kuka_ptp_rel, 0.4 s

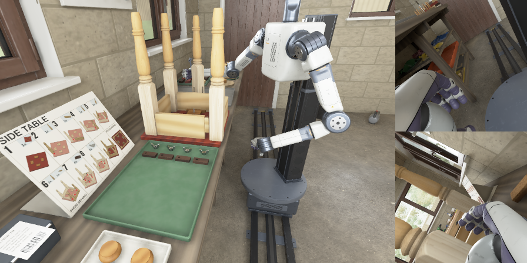R joints 23 42 1 55 139 -98 7, 505 -380 967, -35 90 26, 93 37 0, 74, tips 15 2 125, 21 91 126, 4 91 126, -12 92 122, -27 93 108. L joints -23 24 -21 94 75 -67 -102, 167 90 559, -12 -31 -94, 15 93 -33, 34, tips 15 -22 124, 21 -72 126, 4 -71 125, -13 -72 122, -27 -74 109. Torso joints 662. Base. Camera 677 1096 1284, -11 -87 -47, -99 15 -3

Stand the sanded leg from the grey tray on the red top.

R: PTP_REL {A1 5.71, A2 -1.38, A3 -3.84, A4 -4.75, A5 -1.37, A6 -5.82, A7 0.36}
R: GRIP(79.1)
R: SET_thumb({thumb_x -0.6, thumb_y -2.5, thumb_z 0.1})
R: SET_index({index_x 0.0, index_y 2.8, index_z 0.0})
R: SET_middle({middle_x 0.0, middle_y 2.8, middle_z 0.0})
R: SET_ring({ring_x -0.1, ring_y 3.4, ring_z 0.3})
R: SET_little({little_x -0.2, little_y 2.2, little_z -1.1})
L: GRIP(34.5)
